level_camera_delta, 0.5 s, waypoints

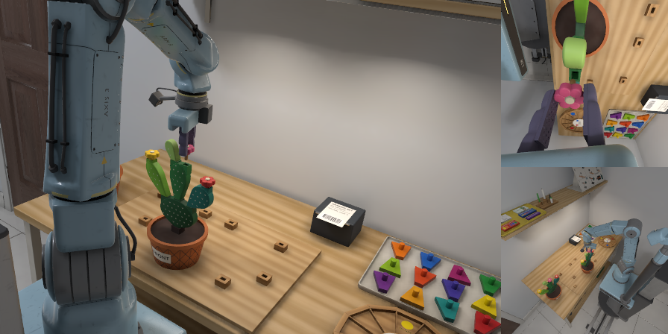R -97 368 883, 0 100 -1, 23 1 97, 31. Camera 1439, 4 42 91, 99 -10 0

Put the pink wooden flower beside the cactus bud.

R500513502500500500492
